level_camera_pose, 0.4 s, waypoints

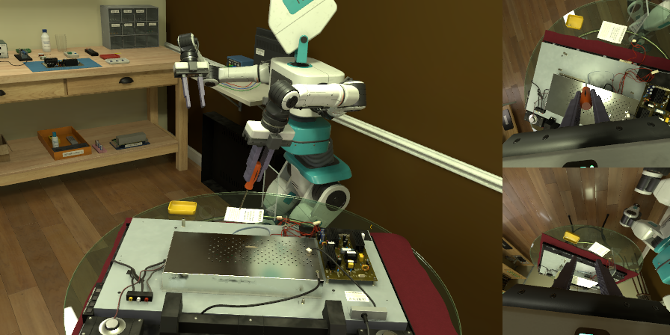R -181 550 1753, 20 82 -54, 93 0 36, 46. L 41 569 1183, -24 96 14, 89 16 43, 23. Base. Camera 888, 3 42 91, 100 -6 0
R455637688520582446593500536046 L510642546476596514589516543023 B500500500

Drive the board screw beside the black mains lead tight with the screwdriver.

R455637688521582446593500536046 L486642573466589530583514555000
